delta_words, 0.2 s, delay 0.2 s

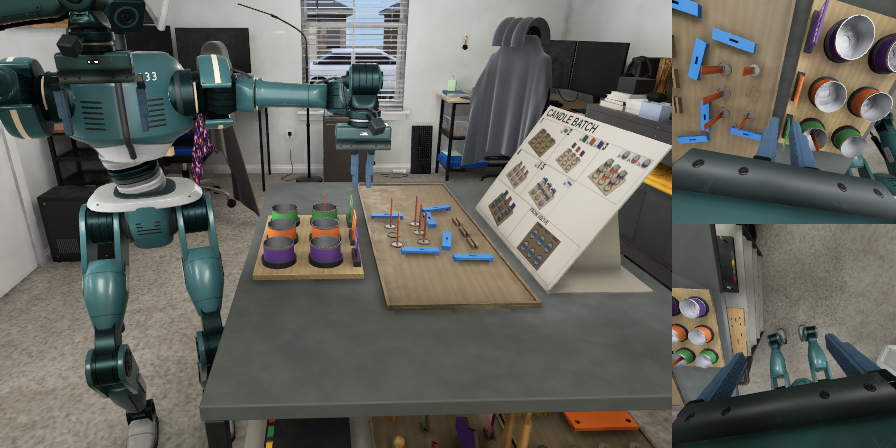R -395 155 814, 0 100 0, -95 0 -31, 110. L 56 298 955, 0 100 0, -100 0 -3, 16. Base. Camera 430, 0 38 92, 100 0 0

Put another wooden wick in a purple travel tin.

R right 0 tipaway 0 L right 70 down 14 near 45 cw 1 tipright 1 B500500500
